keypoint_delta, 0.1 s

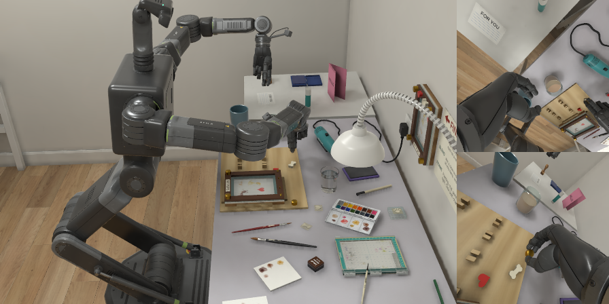R 177 1053 1712, 0 100 0, 10 0 99, 12, tips 15 31 124, 24 58 126, 6 59 125, -10 40 61, -21 40 55. L 98 915 2007, -12 47 -88, -6 -88 -46, 23, tips 15 -27 124, 24 -66 125, 6 -66 125, -10 -40 66, -21 -39 59. Base. Camera 1117, -3 53 85, 100 5 0

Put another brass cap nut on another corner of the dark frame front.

R488484451510500513491500487t501513496i499493498m499493497r500500498l500500498 L500500499500496499500504503t500500500m500500500l499500499
